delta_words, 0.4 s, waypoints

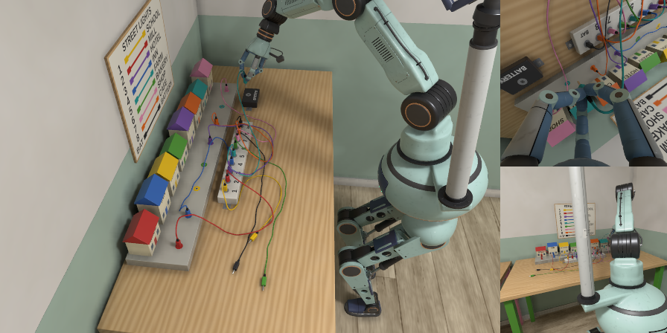R -29 843 1361, -42 86 -30, -75 -51 -42, 1, tips 0 -4 142, 10 3 144, -11 3 144. Base. Camera 1790, -1 69 72, 100 2 0

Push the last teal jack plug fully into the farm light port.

R left 83 down 52 away 31 tipaway 1 tipleft 1 open 28t500513492i462487465m538487466 B500500500
